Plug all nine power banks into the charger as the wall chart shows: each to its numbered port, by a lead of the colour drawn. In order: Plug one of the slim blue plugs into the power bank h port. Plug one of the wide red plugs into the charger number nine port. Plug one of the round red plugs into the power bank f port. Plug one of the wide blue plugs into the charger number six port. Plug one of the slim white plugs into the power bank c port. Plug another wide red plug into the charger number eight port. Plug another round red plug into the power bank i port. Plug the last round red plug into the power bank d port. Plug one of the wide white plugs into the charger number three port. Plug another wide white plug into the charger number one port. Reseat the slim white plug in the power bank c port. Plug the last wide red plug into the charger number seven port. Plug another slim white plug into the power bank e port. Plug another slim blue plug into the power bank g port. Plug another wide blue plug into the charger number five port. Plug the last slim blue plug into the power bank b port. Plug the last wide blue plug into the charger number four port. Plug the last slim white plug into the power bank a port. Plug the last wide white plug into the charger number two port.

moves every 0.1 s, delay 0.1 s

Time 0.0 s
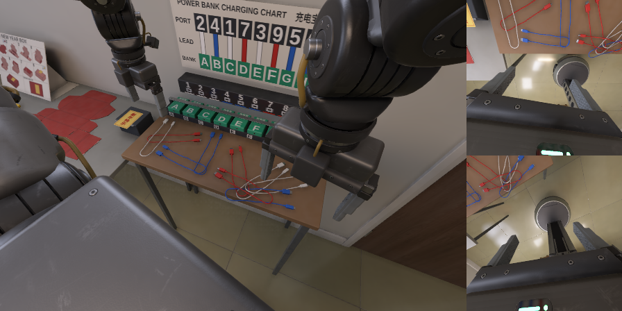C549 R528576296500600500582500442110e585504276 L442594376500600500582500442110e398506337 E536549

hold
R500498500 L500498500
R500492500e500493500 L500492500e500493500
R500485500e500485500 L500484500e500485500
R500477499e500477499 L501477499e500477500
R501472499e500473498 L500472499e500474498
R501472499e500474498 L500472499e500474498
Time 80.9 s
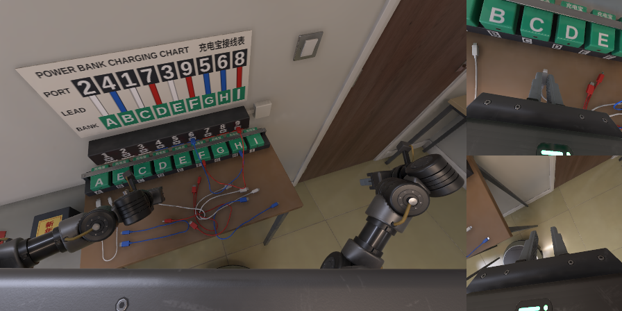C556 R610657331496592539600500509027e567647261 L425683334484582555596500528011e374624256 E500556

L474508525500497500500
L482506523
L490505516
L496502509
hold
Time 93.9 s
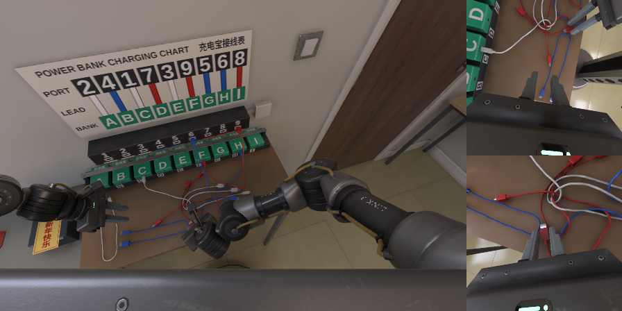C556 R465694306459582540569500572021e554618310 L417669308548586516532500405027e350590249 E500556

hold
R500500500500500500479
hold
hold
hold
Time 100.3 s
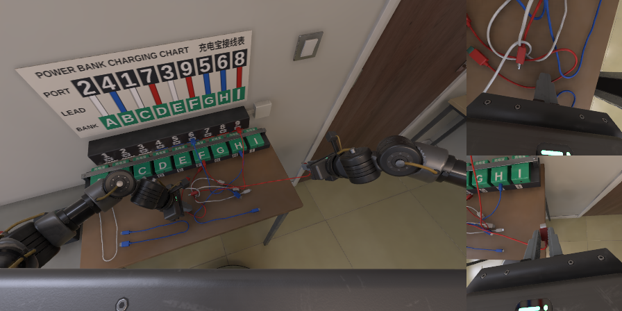C556 R565661349473582550588500548016e641590288 L461695322539591513531500405000e387628273 E500556

L500500500
hold
hold
hold
hold
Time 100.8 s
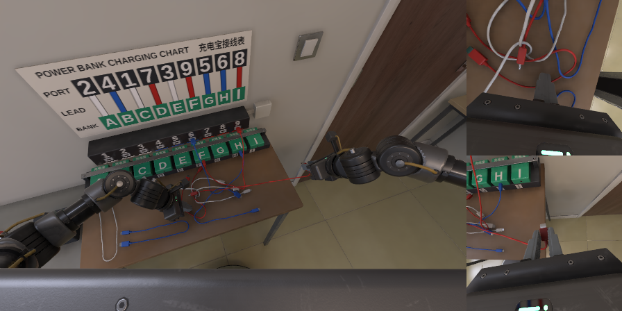C556 R565661349473582550588500547016e641590288 L461695322539591513531500405000e387628273 E500556

hold
hold
hold
hold
hold
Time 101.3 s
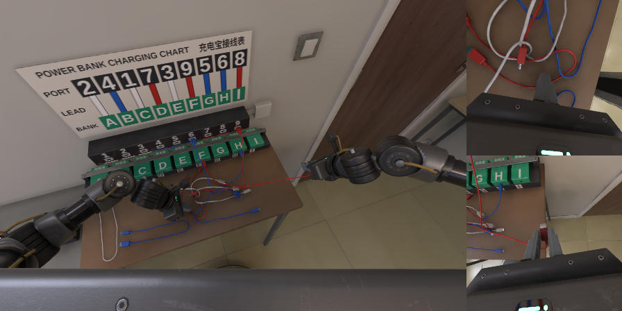C556 R565661349473582550588500547016e641590288 L461695322539591513531500405000e387628273 E500556

hold
hold
hold
hold
L500491500
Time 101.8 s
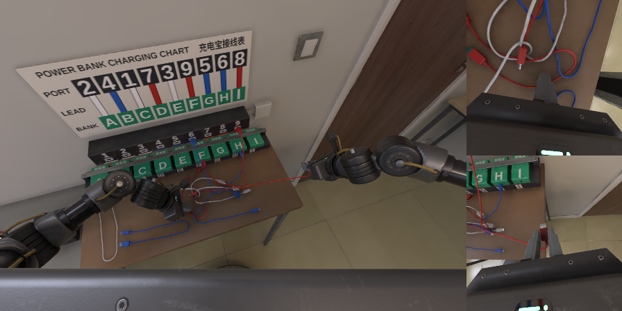C556 R565661349473582550588500547016e641590288 L461695322539591513531500405000e387628273 E500556

L500482500500500500517
L501473502500501501500
L504471504499502502500e499487526
L510473511499504505500e506481543
L515480517498505507500e515476555
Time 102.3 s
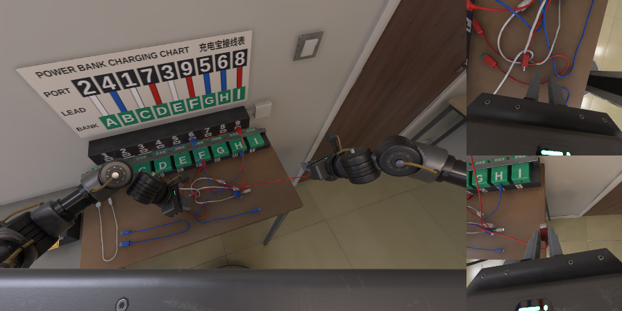C556 R565661349473582550588500547016e641590288 L462684324536592512529501404017e387623283 E500556

L521488522497507509500e528473562
L523493525496509511500e537471561
L521496522497508511500e538473552
L516497518498506509500e531477539
L508499509499503505500e517487521
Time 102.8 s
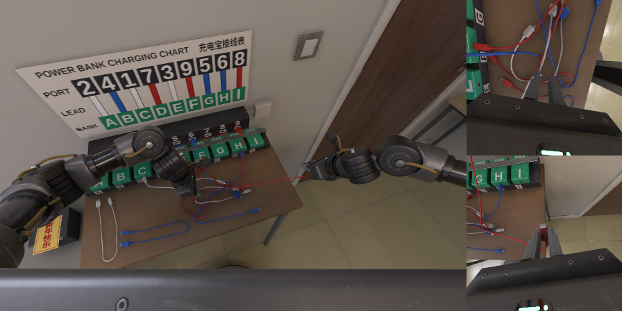C556 R565661349473582550588500547016e641590288 L471681334522598504518500402017e401610308 E500556

L503499504500502502500
hold
hold
hold
hold
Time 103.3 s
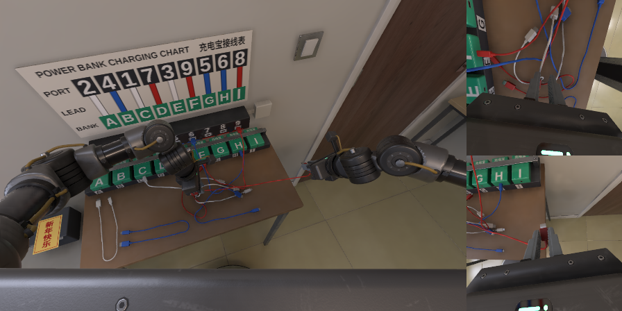C556 R565661349473582550588500547016e641590288 L473680335520598503516500401017e404609310 E500556

hold
hold
hold
hold
hold
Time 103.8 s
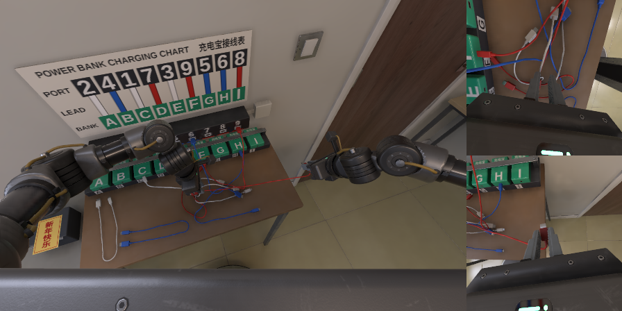C556 R565661349473582550588500547016e641590288 L473680335520598503516500401017e403609310 E500556

hold
hold
hold
hold
hold
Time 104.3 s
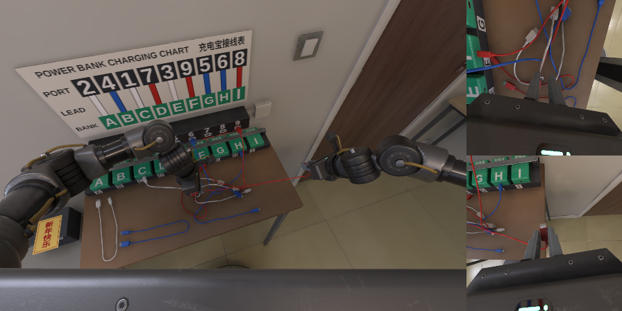C556 R565661349473582550588500547016e641590288 L473680335520598503516500401017e403609310 E500556

hold
hold
hold
hold
hold
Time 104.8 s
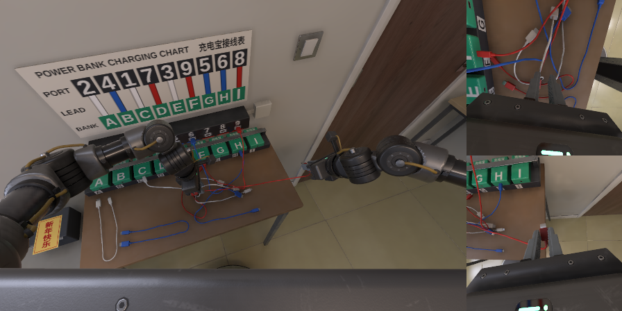C556 R565661349473582550588500547016e641590288 L473680335520598503516500401017e403609310 E500556

hold
L503502497
L506505494e502499502
L507509493e502497503
R500500499 L505511495e500495504
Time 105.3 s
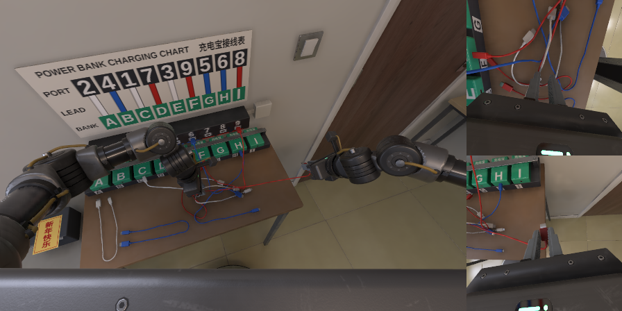C556 R565661349473582550588500547016e641590288 L474682334520598503516500401017e404609310 E500556

R501500495 L502513499e500496503
R502501490 L499511503e499496503
R504501485 L497507507
R505502481 L497504506
R506501479 L498502504
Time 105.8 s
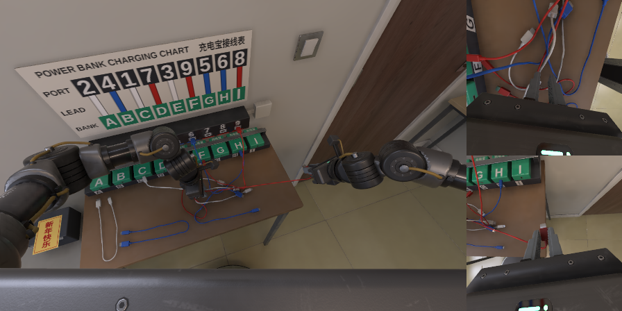C556 R566661345473582550588500547016e642590286 L474686335520598503516500401017e404607312 E500556

R506502480
R505502483
R504501487
R503500492
hold
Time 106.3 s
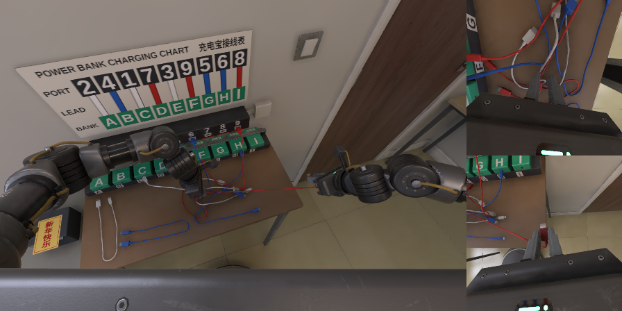C556 R568662337473582550588500547016e646589280 L474687335520598504516500401017e404607312 E500556

hold
hold
hold
hold
hold
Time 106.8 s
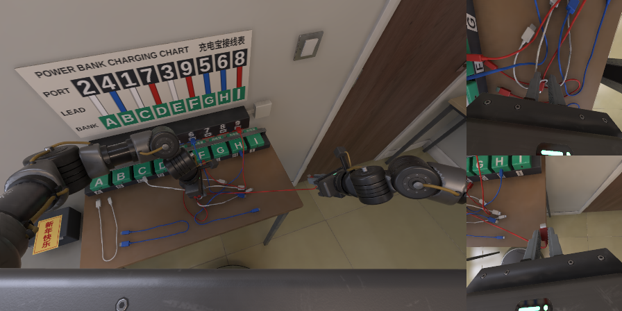C556 R568662336473582550588500547016e646589279 L474687335520598503516500401017e404607312 E500556

hold
hold
hold
hold
hold
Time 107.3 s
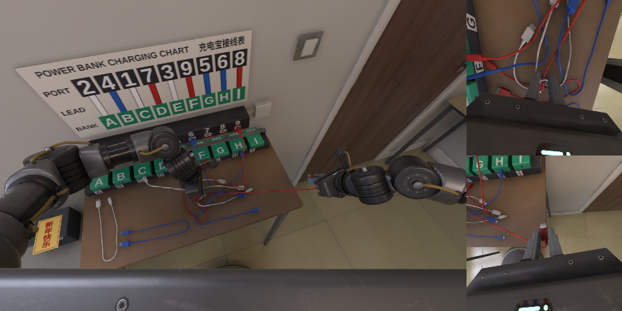C556 R568662336473582550588500547016e646589279 L474687335520598503516500401017e404607312 E500556

hold
hold
hold
hold
hold
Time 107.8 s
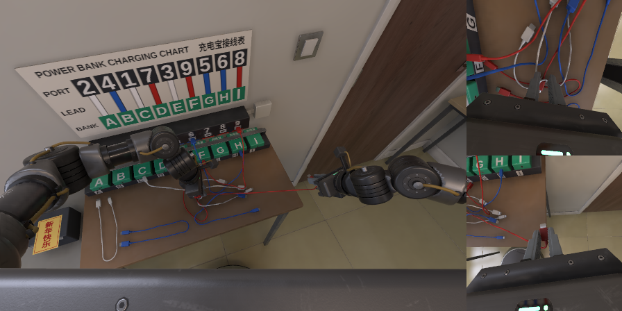C556 R568662336473582550588500547016e646589279 L474687335520598503516500401017e404607312 E500556

hold
hold
hold
hold
hold
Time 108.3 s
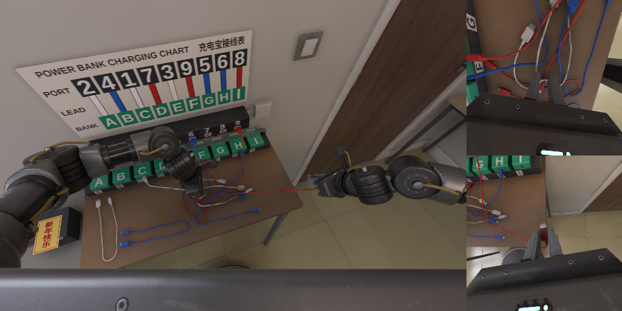C556 R568662336473582550588500547016e646589279 L474687335520598503516500401017e404607312 E500556

hold
hold
L502497497500502500503
L504496493500504500500
L505499492500504500500
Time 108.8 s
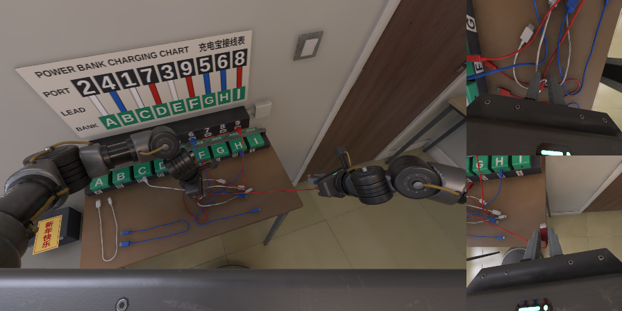C556 R568662336473582550588500547016e646589279 L474686335520598503515500401017e404607312 E500556

L504505493500503500500
L502509497
R500500500 L500511501
L499510504
L498509505
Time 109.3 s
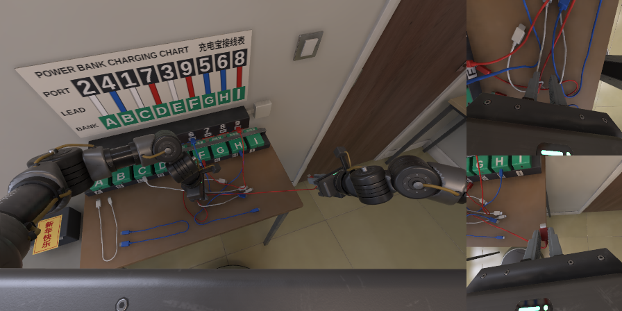C556 R568662336473582550588500547016e646589279 L476689333520598502511500401020e405608312 E500556

L499510504
L499512502
L500512500
L500510500
L500506500
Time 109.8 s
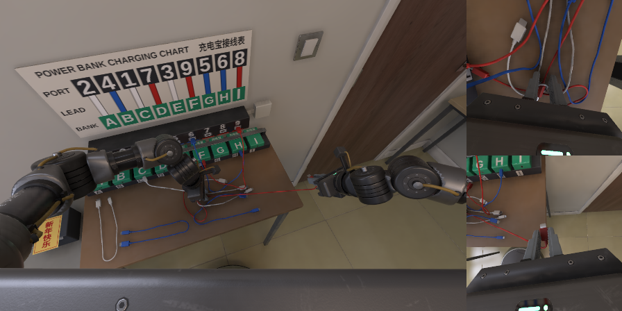C556 R568662336473582550588500547016e646589279 L475694334520598502511500401020e406610310 E500556

hold
hold
hold
hold
hold
hold
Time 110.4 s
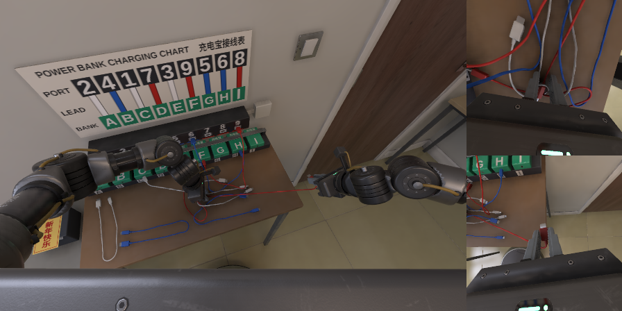C556 R568662336473582550588500547016e646589279 L475695335520598503511500401020e406611310 E500556

R502499502
R504498504
R506496506
R507495507
R508495508
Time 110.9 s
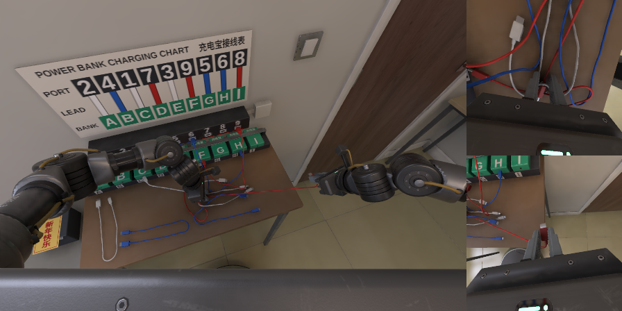C556 R570661338473582550588500548016e647588279 L475695335520598503511500401020e406611310 E500556

R509495509
R510495509
R509495508
R508496507
R508496506
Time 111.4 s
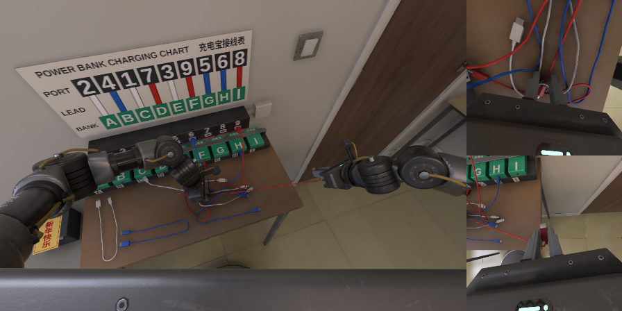C556 R573659342472582550588501548016e648586279 L476695335521598503511500401020e407611310 E500556

hold
hold
L498502499
hold
hold
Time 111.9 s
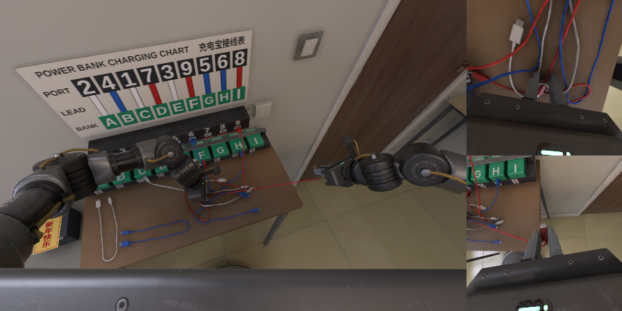C556 R574659343472582550588501548016e648585279 L476695335521598503511500401020e407611310 E500556

hold
hold
hold
hold
hold
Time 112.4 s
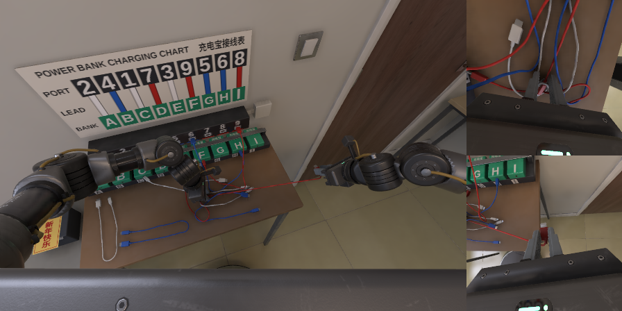C556 R574659343472582550588501548016e648585279 L476695334521598503511500401020e406611310 E500556

hold
R497503496
R491506490
R487511480
R486514473
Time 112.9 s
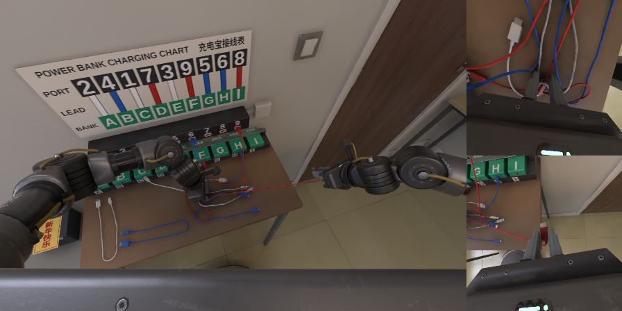C556 R571661340473582550588500547016e647587279 L475695334521598503511500401021e406611310 E500556

R488518466e501512486 L499497500
R491519464e503512481 L500492501
R494517467e503511480 L501486502500499500500
R496513474e502510482 L501483504500497500500
R498508485e502506489 L501481506500495500500
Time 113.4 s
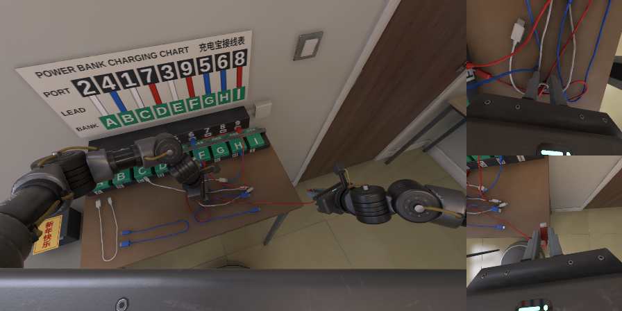C556 R567669324473582550588500547016e648593271 L475691335521598503513500401021e406609311 E500556

Re501502496 L500482508499494500500
L500485509499493500500
L499488509500493500500
hold
L499497502
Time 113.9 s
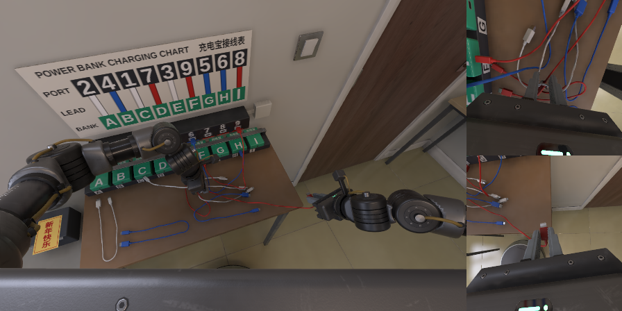C556 R567670323473582550588500547016e648594270 L475685338520598505523500403021e406606313 E500556

hold
hold
hold
hold
hold
